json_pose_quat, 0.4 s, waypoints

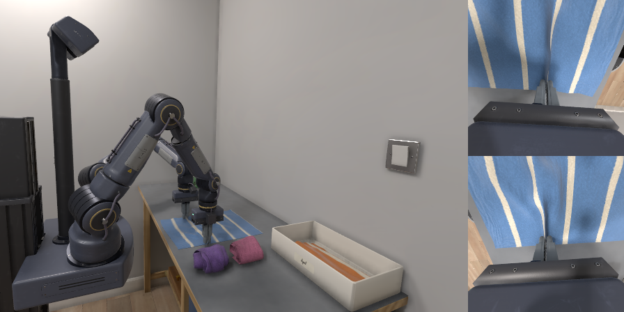R 428 -139 774, 0 0 -100, 100 2 0, 2. L 419 121 774, 0 0 -100, -100 -1 0, 2. Base. Camera 83 -1029 1231, 44 89 -14, 90 -44 4
{"right": {"position": [0.428, -0.139, 0.774], "rotation": [0.002, 0.701, 0.713, 0.001], "gripper": 0.002}, "left": {"position": [0.419, 0.121, 0.774], "rotation": [0.000, -0.712, 0.702, -0.001], "gripper": 0.002}, "base": [0.000, 0.000, 0.000]}

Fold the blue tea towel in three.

{"right": {"position": [0.441, -0.140, 0.789], "rotation": [0.002, 0.707, 0.708, -0.001]}, "left": {"position": [0.434, 0.122, 0.789], "rotation": [0.001, -0.708, 0.706, 0.001]}, "base": [0.000, 0.001, 0.000]}
